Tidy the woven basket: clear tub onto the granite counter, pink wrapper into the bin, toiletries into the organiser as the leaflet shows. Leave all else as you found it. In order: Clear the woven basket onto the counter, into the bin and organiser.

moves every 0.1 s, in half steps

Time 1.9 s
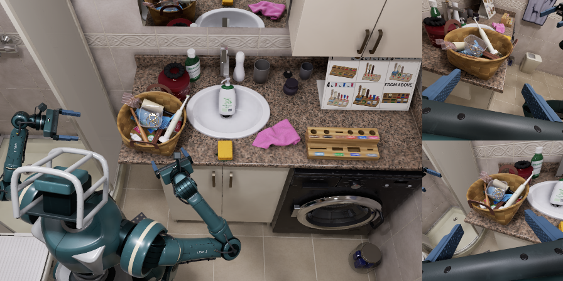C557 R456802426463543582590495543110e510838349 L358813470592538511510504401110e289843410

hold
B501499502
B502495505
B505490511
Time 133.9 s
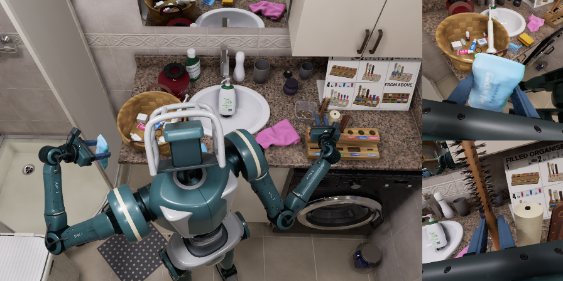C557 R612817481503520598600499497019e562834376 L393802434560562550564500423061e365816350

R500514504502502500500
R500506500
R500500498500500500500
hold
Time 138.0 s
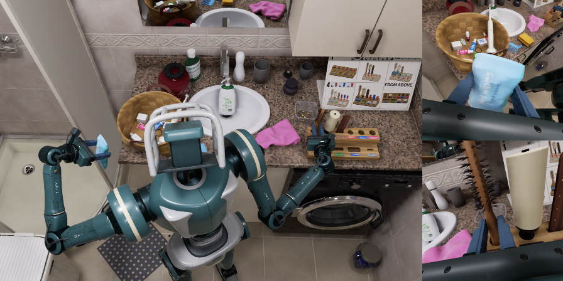C557 R612836481503519598600500497019e554839379 L393802434560562550564500423061e365816350

hold
R502500500500500500514
hold
hold
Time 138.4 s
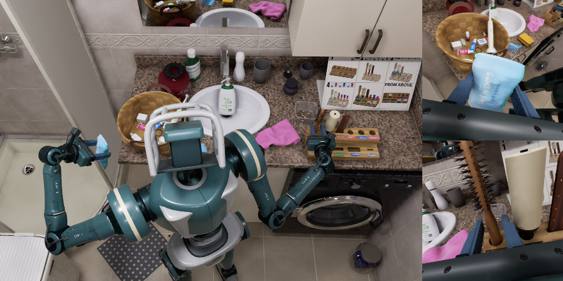C557 R613836481503519598600500497033e554839379 L393802434560562550564500423061e365816350

hold
hold
hold
Re505492491
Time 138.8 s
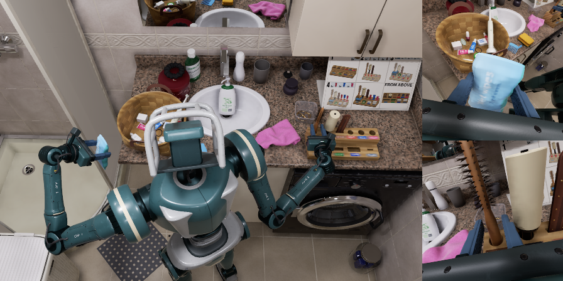C557 R613836481503519598600500497033e554839379 L393802434560562550564500423061e365816350

Re517480474
Re526470465
Re528466463
R498498496e526466465
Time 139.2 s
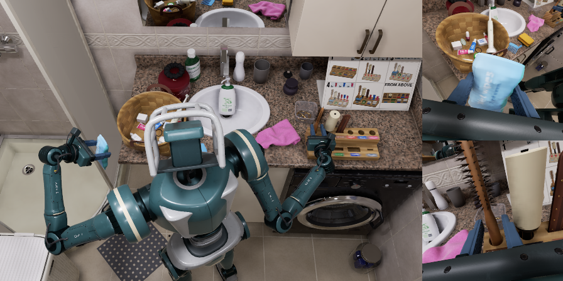C557 R613836480503519598600499497033e559834373 L393802434560562550564500423061e365816350

R498490468e503472460
R493482437
R469482440
R439488467498498500500
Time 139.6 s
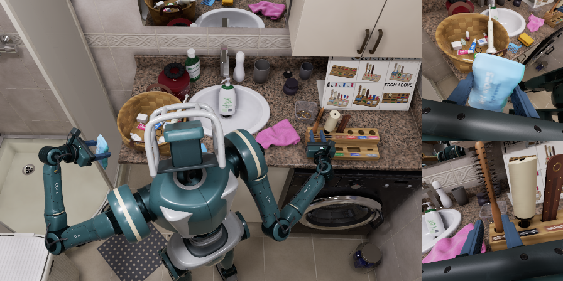C557 R608833470503520598600499497033e556829363 L393801434560562550564500423061e365816350

R420492509494492499500
R412496544488486499500
R410496564484484498500
R409496568482482498500e557482515
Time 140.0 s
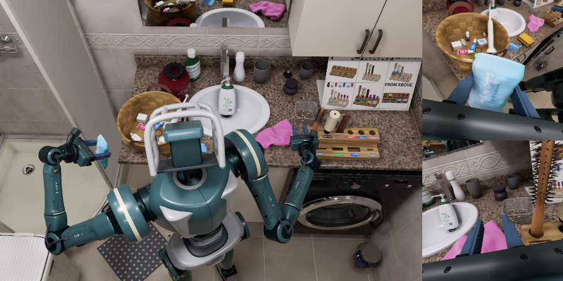C557 R589831479495529596600498506033e557825360 L393802434560562550564500423061e365816350

R410496568482482498500e561492531
R412496566482482500500e561504547
R412496562482482500500e555512561
R411494558482482498500e548518574
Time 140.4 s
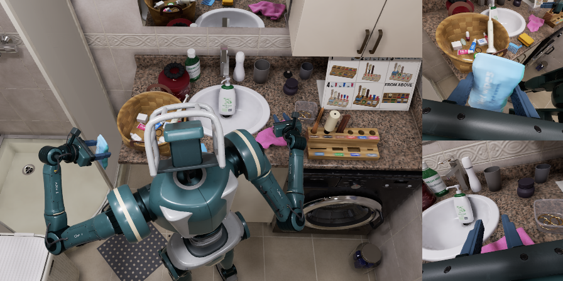C557 R570830493482541590598499520033e569825370 L393801434560562550564500423061e365816350

R407492552484480498500
R404492545486480498500
R401490541490478499500
R397488534492476497500
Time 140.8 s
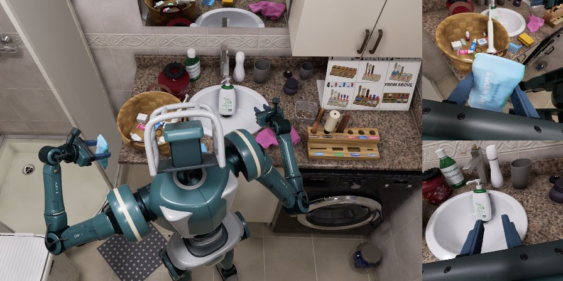C557 R548828503470549582594500535033e577829387 L393802434560562550564500423061e365816350

R394488528494476497500
R391488521494476497500
R389488515494476497500
R388488513494476497500
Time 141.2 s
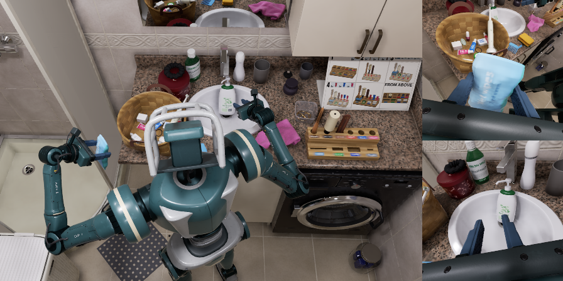C557 R525826507457553573586499551033e579831406 L393802434560562550564500423061e365816350

R388490507494476497500
R387492501494476497500e507484595
R386496493491478493500
R391500487487480488500
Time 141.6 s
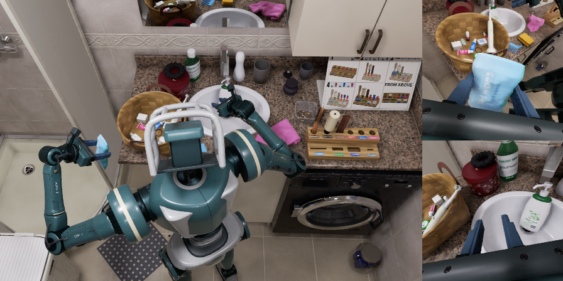C557 R500824507449559562577498564033e579829428 L393802434560562550564500423061e365816350

R394502480486482484500
R395504472486484480500e431496611
R397506468486486478500e406506600
R397510466484486478500e391506586
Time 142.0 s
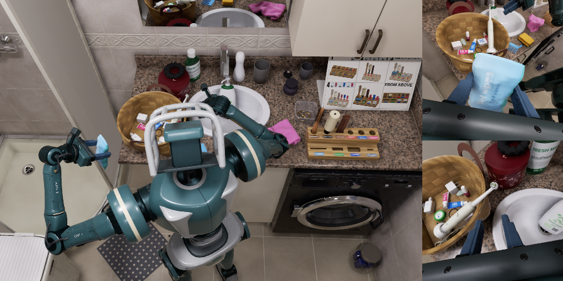C557 R477826501453573550569495572033e565828451 L393802434560562550564500423061e365816350

R396508464484484478500e390492580
R396506464484484478500e400470581
R397508466484486478500e406452580
R399508468484486478500e405442571
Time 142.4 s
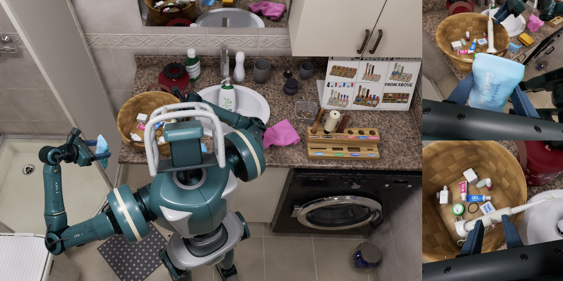C557 R455828493462585537560492580033e542823468 L393802434560562550564500423061e365816350

R397508466482486480500e402436561
R397506466482486480500e399430551
R397506468484484480500e392436532
R399508468484486480500e386456509
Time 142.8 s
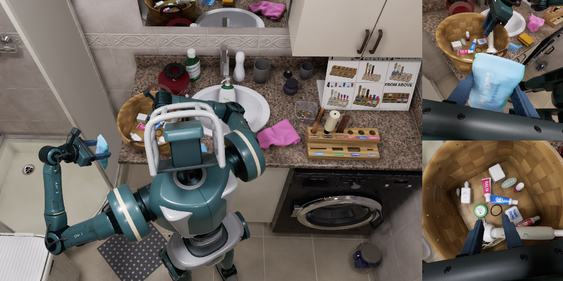C557 R433829486474594524550492586033e519808478 L393801434560562550564500423061e365816350

R421532473488488484500
R448554482491492491500
R475542491
hold
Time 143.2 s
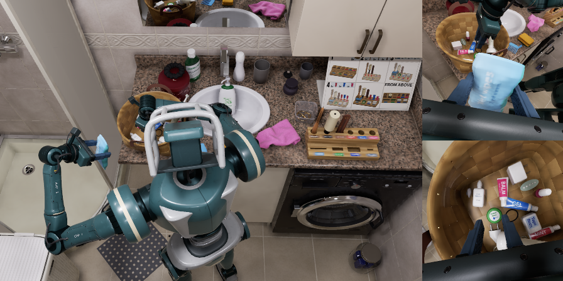C557 R424837483480596518546493589033e506807476 L393802434560562550564500423061e365816350

R498502498
hold
R500504502498500498523
R497516506488502484500
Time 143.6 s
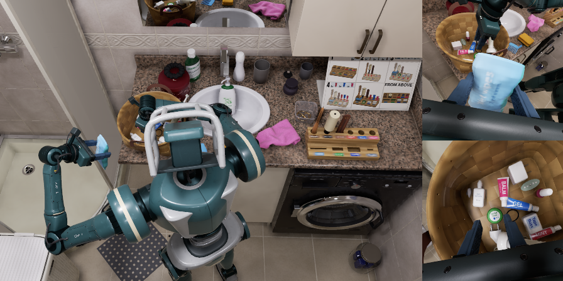C557 R424838483481597516546494589043e506808476 L393801434560562550564500423061e365816350

R495530507475504471500
R495540507470506462500
R495542507470508462500
R500546504479506473500
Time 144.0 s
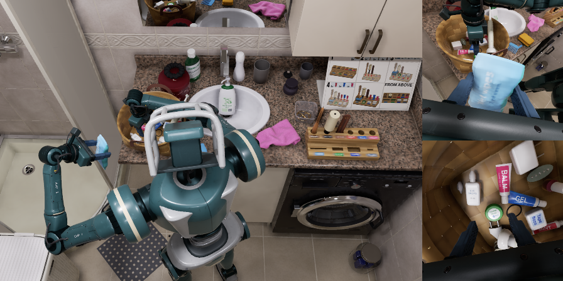C557 R423846485508600496549500587056e493803472 L393802434560562550564500423061e365816350

R504552500488504484500
R506560499
R506562497
R504542496
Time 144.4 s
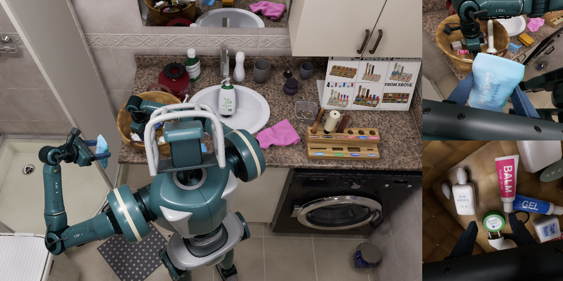C557 R424859484513599492550500587056e490805469 L393802434560562550564500423061e365816350

R502514498
R500502500500500500500
hold
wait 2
R500502500
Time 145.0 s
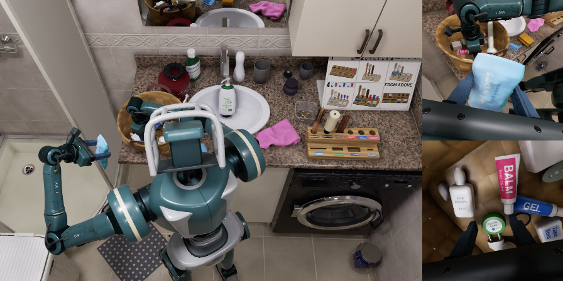C557 R424860484513599492550500587056e490806469 L393802434560562550564500423061e365816350

R502506498
R502508498
R502508500
R502508498
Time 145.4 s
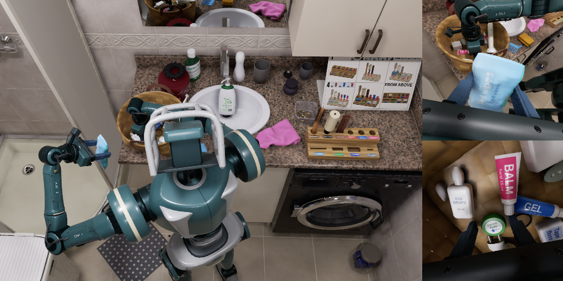C557 R425861484513599492550500587056e490807469 L393802434560562550564500423061e365816350

R502508498
R500500500
hold
hold
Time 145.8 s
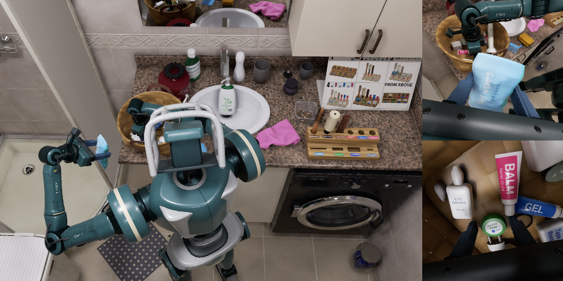C557 R425862484513599493550500587056e490807469 L393802434560562550564500423061e365816350

hold
hold
hold
hold
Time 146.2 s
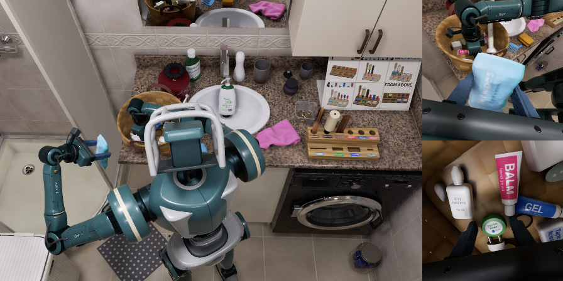C557 R425862484513599492550500587056e490807469 L393802434560562550564500423061e365816350

R500500500500500500496
hold
hold
R500500500500500500496
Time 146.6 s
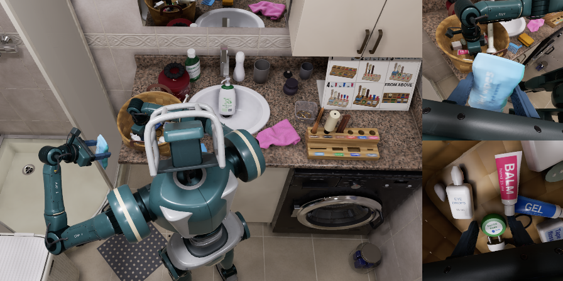C557 R425862484513599492550500587052e490807469 L393802434560562550564500423061e365816350

hold
R500500500500500500496
hold
R500500500500500500496
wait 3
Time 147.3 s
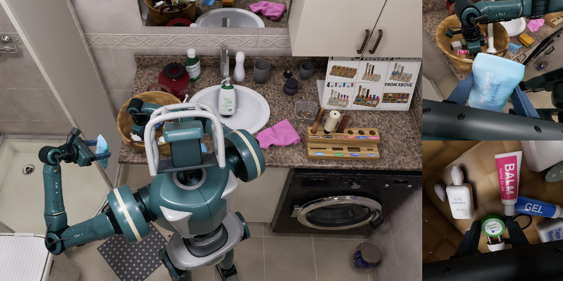C557 R425862484513599492550500587044e490807469 L393802434560562550564500423061e365816350

R500488500
R498468500
R500446502
R502430502
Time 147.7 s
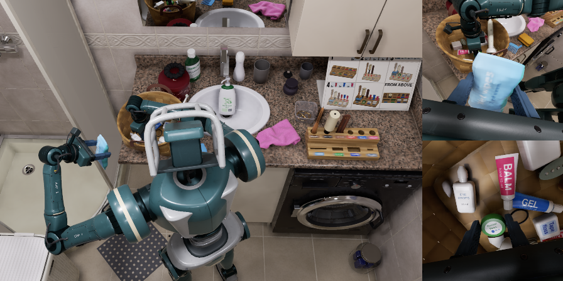C557 R424855484513599492550500587044e490804470 L393802434560562550564500423061e365816350

R502414502e503452525
R502404500e502430530
R506402503502500502500e512422534
R511410505505500507500e528428534
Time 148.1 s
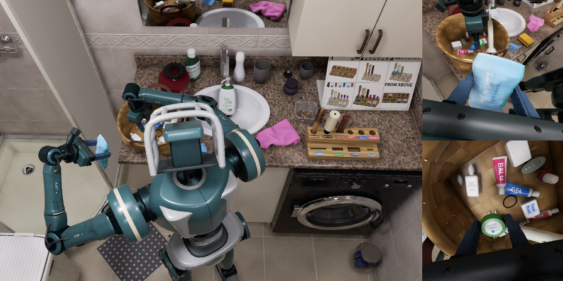C557 R425835484512599494550500586044e492791476 L393802434560562550564500423061e365816350

R523428511512500520500e564448540
R536446516518500534500e604470544
R548458518523500543500e628492539
R552462518525500545500e628506525
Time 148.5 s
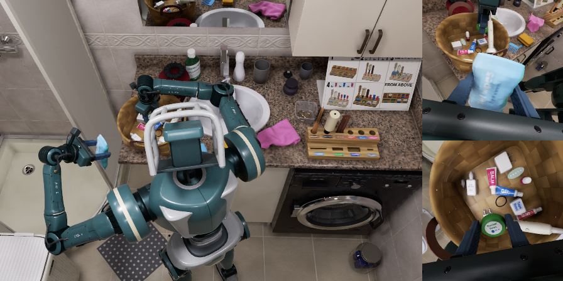C557 R432822488489599506550500586044e511784485 L393802434560562550564500423061e365816349

R550462518527500545500
R548462518527500545500e619520500
R550460518527502545500e620526488
R552458518527502545500
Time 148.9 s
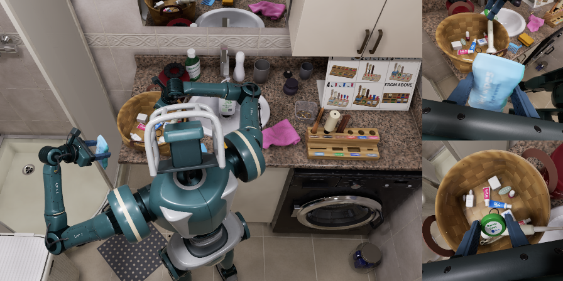C557 R443814492456586526551500586044e538788486 L393802434560562550564500423061e365816350

R552456518527500545500
R550456516527500545500
R537466510520500533500
R518484504
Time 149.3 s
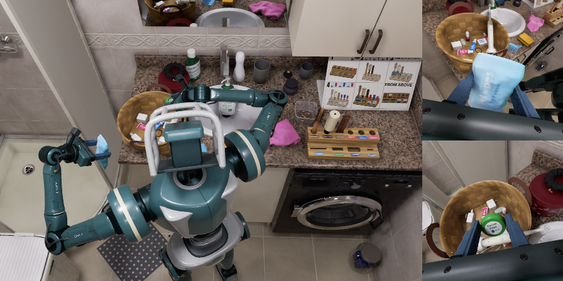C557 R453805495433563539551500586044e562790478 L394801434560562550564500423061e365816350

R502496502502500502500
hold
hold
hold
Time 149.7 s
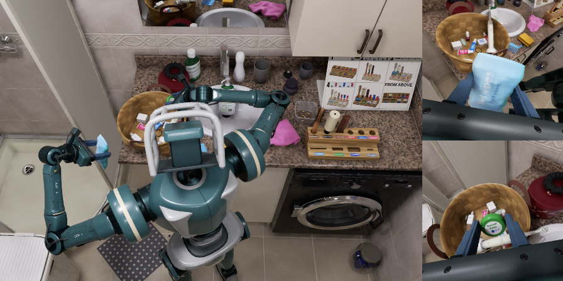C557 R453804495432562540551500586044e563790478 L393802434560562550564500423061e365816350

Re496510500
Re494526497
Re489538495
Re487546492
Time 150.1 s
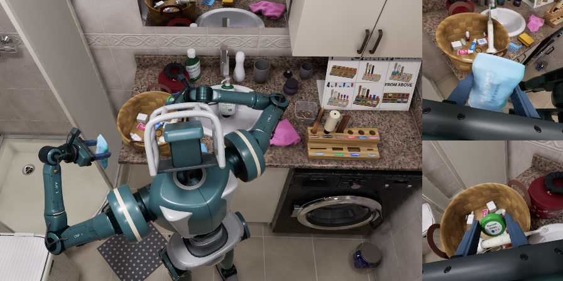C557 R453804495432562540551500586044e561794477 L393801434560562550564500423061e365816350

Re483546492
Re485540492
hold
R500500500
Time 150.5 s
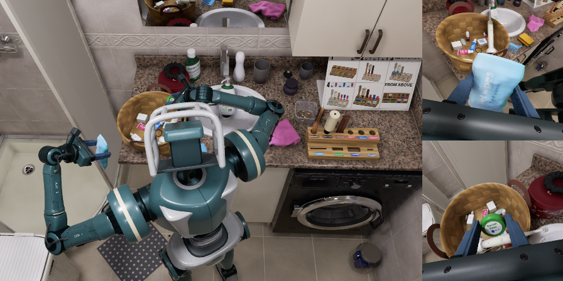C557 R453804495432562540551500586044e558802475 L393802434560562550564500423061e365816350

hold
hold
Re498506500
Re491524495
Re481540490
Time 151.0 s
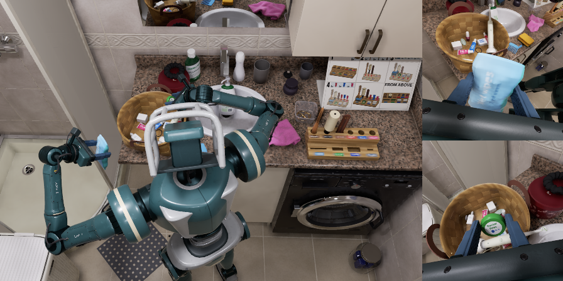C557 R453804495432562540551500586044e557804475 L393802434560562550564500423061e365816350

Re477546487
Re481534490
hold
R500500500
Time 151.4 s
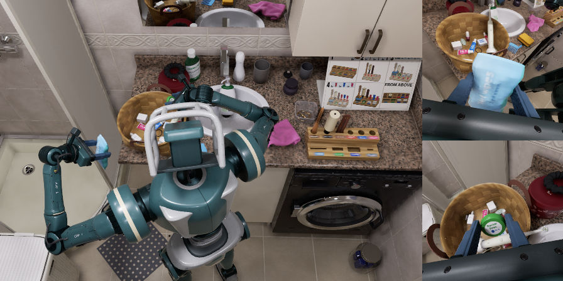C557 R453804495432562540551500586044e554811473 L393802434560562550564500423061e365816350

hold
hold
R541516511502508502500
R584532524504516504500
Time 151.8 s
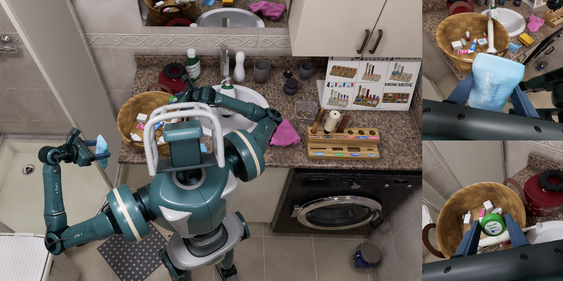C557 R459807497434561543554500584044e557810471 L393802434560562550564500423061e365816350

R603538530504520504500
R601538530502522504500
R595538529502520504500
R592536527502520502500e596408441
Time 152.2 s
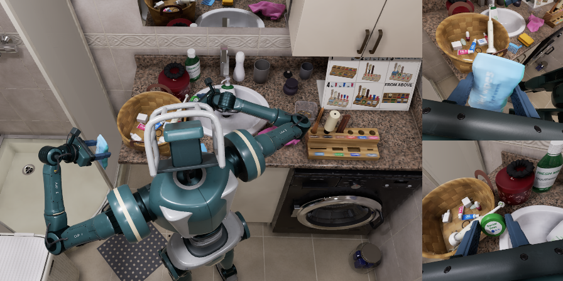C557 R481815504439558554566500575044e583802457 L393802434560562550564500423061e365816350

R572526520502516500500e571402460
R545516509502508500500e537420478
R532512506500506500500e522450482
R526510505500506502500e516474482
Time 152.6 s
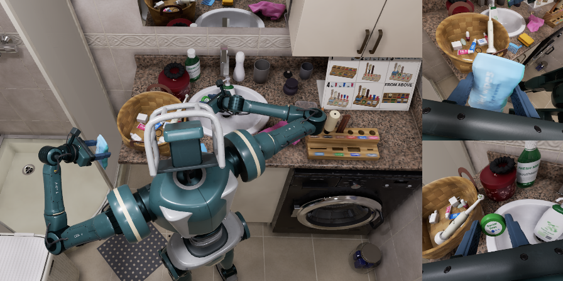C557 R491818506442557558571500570044e594785451 L393802434560562550564500423061e365816350

R526510505502506502500e513508475
R530510503502506500500e512536465
R534510506500506500500
R554514506502510502500
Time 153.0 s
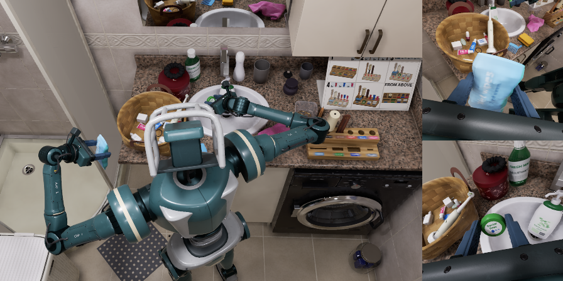C557 R497820507444556561574500567044e596790444 L393802434560562550564500423061e365816350

R584520508504518502500e514578399
R606522504504522502500e514566379
R613520501506524503500e506546378
R613518495506524503500e493550374
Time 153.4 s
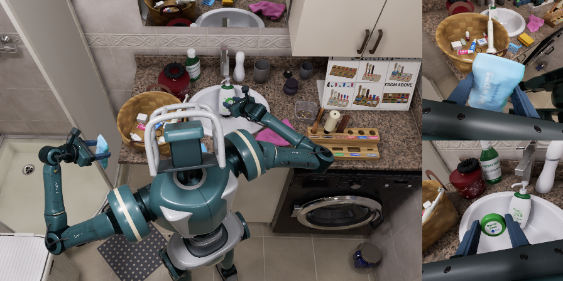C557 R520825508454553571584500554044e599804420 L393802434560562550564500423061e365816350

R612516489506524503500e472560376
R609514482506524503500e459558382
R609514481506524503500e450550393
R606514474506524503500e439548402
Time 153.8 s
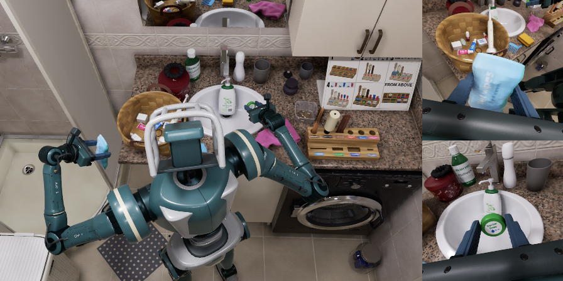C557 R545828504466549580592500539044e592815394 L393801434560562550564500423061e365816350

R600514467506524503500e438538412
R597512461508522503500e435528416
R594512455514520502500e427524419
R589512448516518502500e423518420
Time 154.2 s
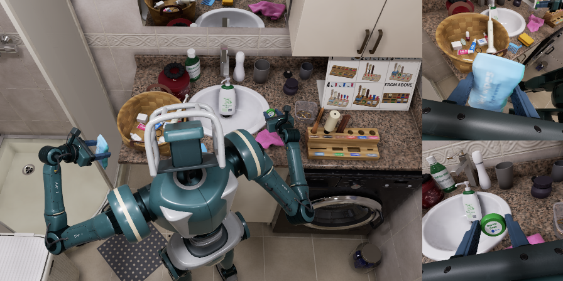C557 R566831495479542588597500524044e578822375 L393802434560562550564500423061e365816350

R586510440518518502500e418514430
R582508433518518502500e408520443
R581510431520518502500e408522457
R581510429520516500500e419516468
